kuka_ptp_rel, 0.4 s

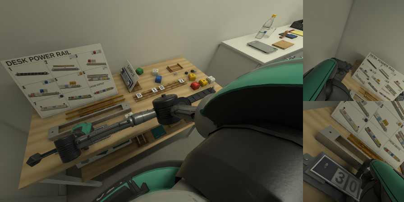R joints 49 7 -84 94 7 -92 90, 410 95 10, 5 0 -100, 99 -13 5, 30, tips 17 16 107, 16 77 107, 6 45 63, -10 43 56, -22 42 51. L joints 73 112 -37 123 116 -62 81, 382 329 486, 34 -75 -57, -79 -55 25, 96, tips 15 12 123, 21 -106 124, 4 -106 125, -13 -107 122, -28 -104 102. Torso joints 337. Base. Head -34 49. Camera 82 -44 539, 51 -37 -78, -57 -82 2

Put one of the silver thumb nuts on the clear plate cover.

R: PTP_REL {A1 0.99, A2 0.01, A3 3.07, A4 1.77, A5 3.64, A6 -2.45, A7 -2.63}
R: GRIP(29.6)
R: SET_thumb({thumb_x -1.1, thumb_y -0.1, thumb_z 0.0})
R: SET_middle({middle_x 0.0, middle_y -2.2, middle_z 8.4})
R: SET_ring({ring_x 0.2, ring_y -2.1, ring_z 6.0})
R: SET_little({little_x 0.1, little_y -1.0, little_z 3.9})
